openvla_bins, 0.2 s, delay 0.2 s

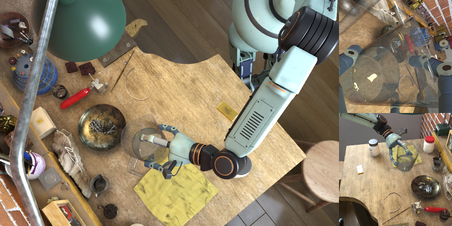R -60 86 931, -84 -15 51, 5 -98 -20, 97, tips 0 -68 146, 29 17 145, -60 33 147. Camera 1060, 0 -23 -97

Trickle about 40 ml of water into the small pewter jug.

124 137 124 122 132 99 146 128 129 127 128 127 127 129 127 128
